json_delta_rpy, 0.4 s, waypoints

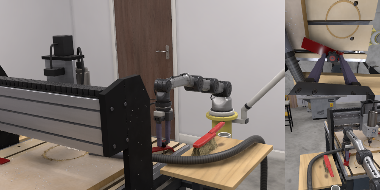R 655 31 927, 4 0 -100, -100 9 -4, 45. Camera 1885 839 1468, -79 -58 -22, -58 81 -5

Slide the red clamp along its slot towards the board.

{"arm": {"position": {"x": 3.7, "y": -1.1, "z": 0.9}, "rotation": {"roll": 2.8, "pitch": 0.3, "yaw": -51.4}, "grip": 0.44}}
